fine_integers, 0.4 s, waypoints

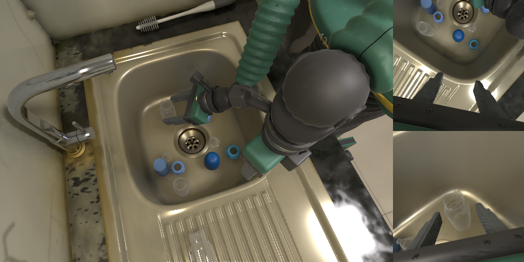R 636 -17 67, 66 -39 -65, -50 -86 1, 70. L 496 252 258, 0 0 -100, -92 -39 0, 63. Camera 642 338 711, -9 -38 -92, -96 28 -3
63570,-1663,6701,25742,-6911,11868,7011,49628,25230,25819,26138,-17344,15,6302

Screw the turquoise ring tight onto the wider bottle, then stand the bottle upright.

64819,-2342,4824,25747,-6908,11932,7011,49612,25237,25839,26135,-17343,12,6302
